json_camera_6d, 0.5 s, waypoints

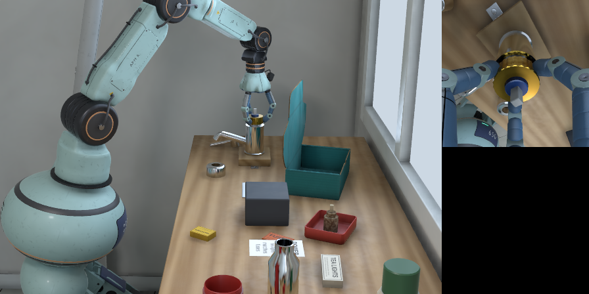R 106 -91 2197, 1 95 32, 42 29 -86, 43, tips 0 -28 145, 26 15 145, -26 15 145. Base. Camera 749, 0 -95 -32
{"arm": {"position": [0.106, -0.091, 2.197], "rotation": [0.907, -0.141, 0.397, 0.421, 0.287, -0.860], "gripper": 0.043, "thumb": [0.000, -0.028, 0.145], "index": [0.026, 0.015, 0.145], "middle": [-0.026, 0.015, 0.145]}, "base": [0.000, 0.000, 0.000]}

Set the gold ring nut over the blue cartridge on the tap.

{"arm": {"position": [0.107, -0.088, 2.197], "rotation": [0.834, 0.175, -0.524, -0.552, 0.269, -0.789], "gripper": 0.028, "thumb": [0.000, -0.011, 0.137], "index": [0.001, 0.002, 0.131], "middle": [-0.001, 0.002, 0.131]}, "base": [0.000, 0.000, 0.000]}
